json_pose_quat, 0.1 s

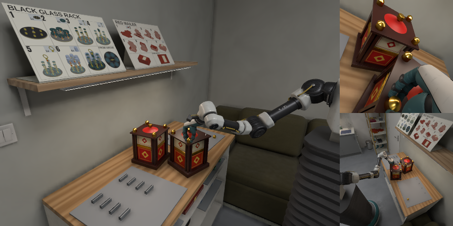R 482 -582 238, 1 1 -100, -5 -100 -1, 18, tips 15 30 124, 24 63 126, 6 63 125, -10 43 56, -22 42 51. Base. Camera 1167 85 724, -60 -73 -33, -78 63 0
{"arm": {"position": [0.482, -0.582, 0.238], "rotation": [0.003, -1.000, 0.024, -0.005], "gripper": 0.018, "thumb": [0.015, 0.030, 0.124], "index": [0.024, 0.063, 0.126], "middle": [0.006, 0.063, 0.125], "ring": [-0.010, 0.043, 0.056], "little": [-0.022, 0.042, 0.051]}, "base": [0.000, 0.000, 0.000]}

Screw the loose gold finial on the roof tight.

{"arm": {"position": [0.481, -0.583, 0.239], "rotation": [-0.002, -0.972, 0.234, 0.003], "gripper": 0.003, "thumb": [0.016, 0.041, 0.121], "index": [0.023, 0.057, 0.124], "middle": [0.006, 0.060, 0.124], "little": [-0.021, 0.041, 0.051]}}
